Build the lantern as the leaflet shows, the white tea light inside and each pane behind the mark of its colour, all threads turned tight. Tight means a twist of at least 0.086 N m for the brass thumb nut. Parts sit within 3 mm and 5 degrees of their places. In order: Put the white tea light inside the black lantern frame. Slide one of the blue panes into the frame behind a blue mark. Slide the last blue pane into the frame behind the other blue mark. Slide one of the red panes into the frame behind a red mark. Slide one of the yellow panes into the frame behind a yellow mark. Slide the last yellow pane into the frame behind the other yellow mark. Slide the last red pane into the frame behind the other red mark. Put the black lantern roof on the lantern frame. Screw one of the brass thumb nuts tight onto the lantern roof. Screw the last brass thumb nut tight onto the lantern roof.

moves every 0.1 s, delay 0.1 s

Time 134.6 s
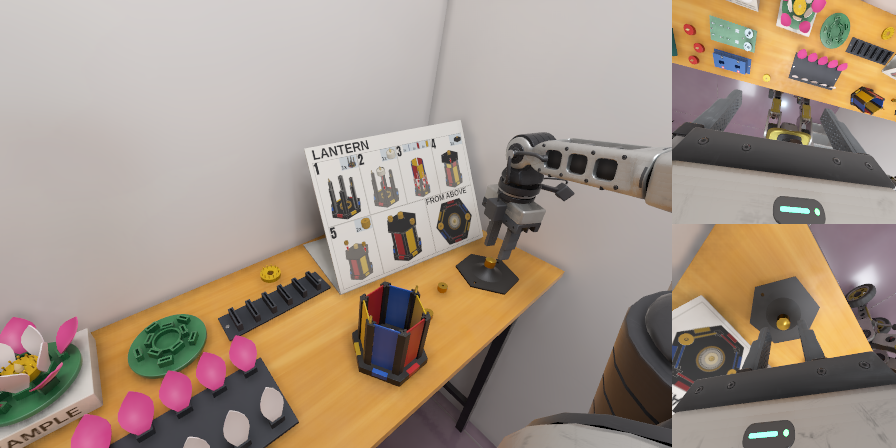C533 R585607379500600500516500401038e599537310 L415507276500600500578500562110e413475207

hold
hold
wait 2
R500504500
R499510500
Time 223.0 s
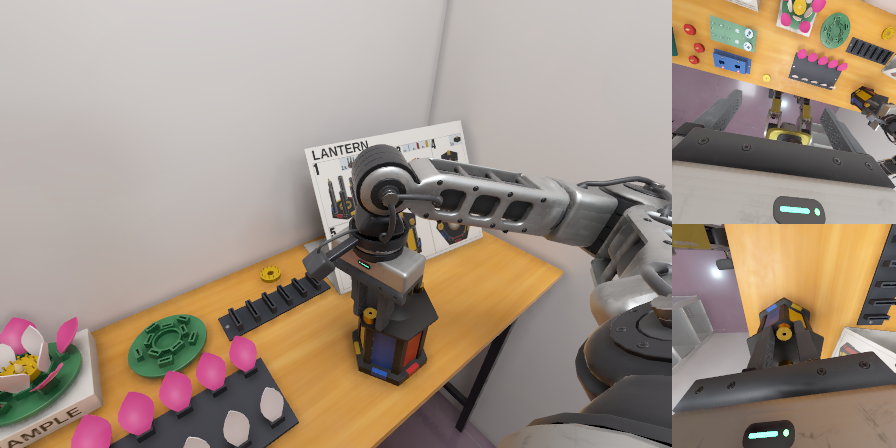C533 R512593325500600500427500568029e583552323 L415507276500600500578500562110e414475207

R501481500
R506469502
R514463505
R528469510
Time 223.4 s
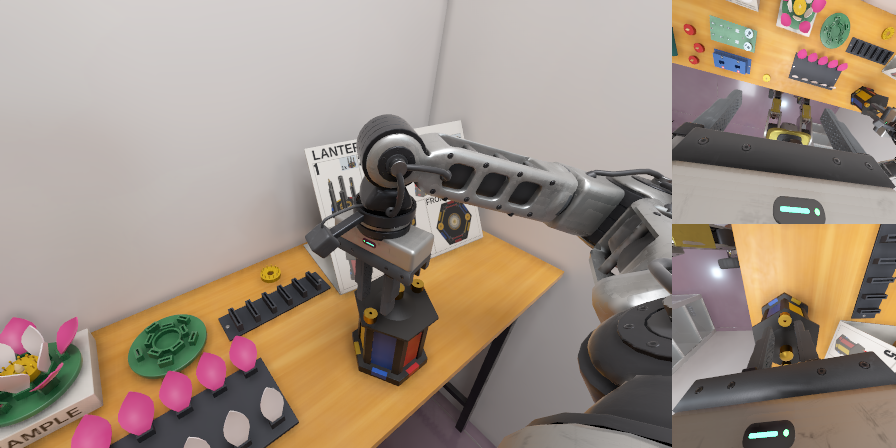C533 R514583326500600500427500568029e583550324 L415508276500600500578500562110e414475207

R539479514
R538487514
R531491512
R522494509
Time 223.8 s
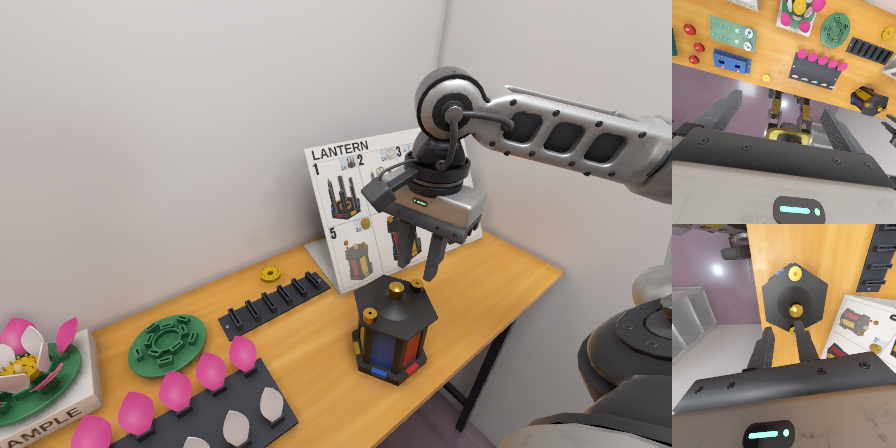C533 R529574331500600500427500568029e596535314 L415507276500600500578500562110e413475207

R514496506
R507498503
R502500501500500500500
R500500500
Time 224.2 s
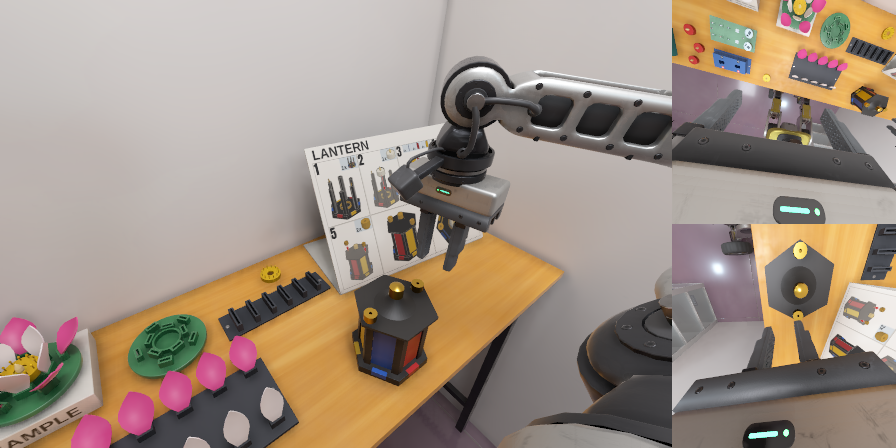C533 R535573333500600500426500568029e601527307 L415508276500600500578500562110e414475207

hold
hold
hold
hold
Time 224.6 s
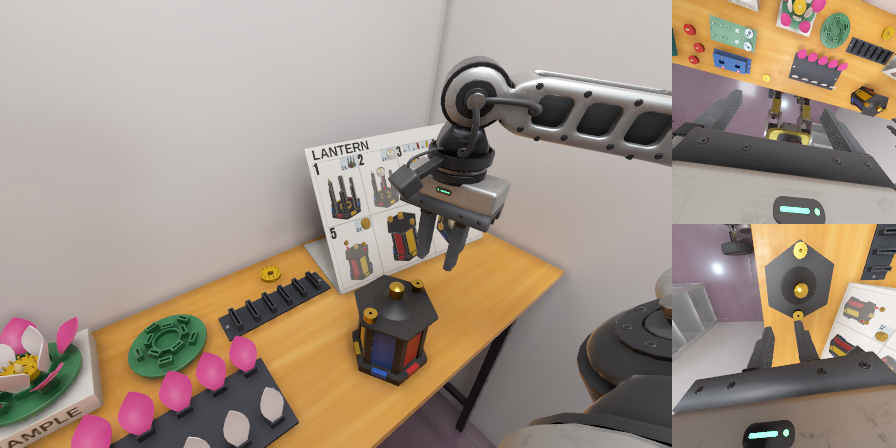C533 R535573333500600500426500568029e601527307 L415508276500600500578500562110e414475207

hold
hold
hold
hold
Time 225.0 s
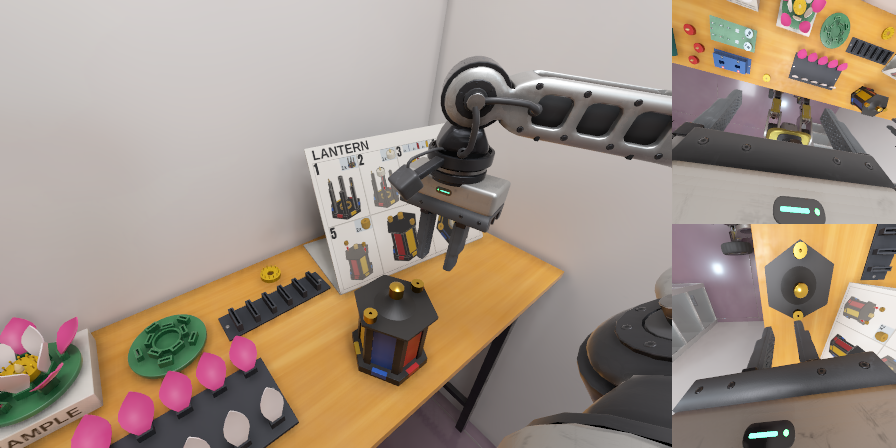C533 R535573333500600500426500568029e601527307 L415508276500600500578500562110e414475207

done
